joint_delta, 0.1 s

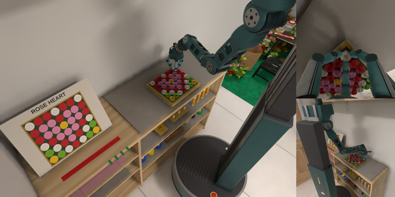R joints 41 17 74 27 -61 134, 448 -265 818, 0 0 -100, -100 4 0, 25, tips 0 -21 152, 18 10 152, -18 10 152. Torso joints 760. Base. Camera 129 765 1731, 29 -58 -76, -89 -45 0

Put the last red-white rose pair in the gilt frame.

R500499503500499500486t500501500i499500500m501500500 B500500500
